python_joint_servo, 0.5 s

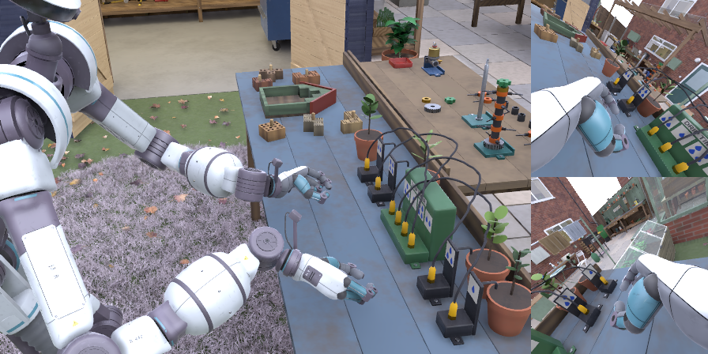R joints 36 33 -29 108 -25 -67 141, 787 -280 92, 86 23 -44, 25 -97 -2, 14, tips 24 34 133, 26 83 135, 9 54 93. L joints 50 31 -53 106 -27 -79 152, 788 132 93, 86 -28 -43, -31 -95 1, 13, tips 24 -34 133, 26 -82 135, 9 -54 93. Torso joints 483. Base. Camera 468 -1301 954, 8 87 -48, 99 -11 -4
right.servo_j([0.629, 0.570, -0.514, 1.883, -0.439, -1.177, 2.459])
right.gripper.move(0.014)
right.move_thumb(0.024, 0.034, 0.133)
right.move_index(0.026, 0.083, 0.135)
right.move_middle(0.009, 0.054, 0.093)
left.servo_j([0.878, 0.536, -0.929, 1.851, -0.471, -1.387, 2.661])
left.gripper.move(0.013)
left.move_thumb(0.024, -0.034, 0.133)
left.move_index(0.026, -0.082, 0.135)
left.move_middle(0.009, -0.054, 0.093)
torso.move(0.483)
base.move(0.000, 0.000, 0.000)

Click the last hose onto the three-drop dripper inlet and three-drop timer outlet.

right.servo_j([0.631, 0.569, -0.512, 1.884, -0.436, -1.178, 2.455])
right.move_middle(0.009, 0.054, 0.092)
left.servo_j([0.878, 0.536, -0.928, 1.853, -0.470, -1.388, 2.659])
left.move_thumb(0.025, -0.034, 0.133)
left.move_index(0.026, -0.083, 0.135)
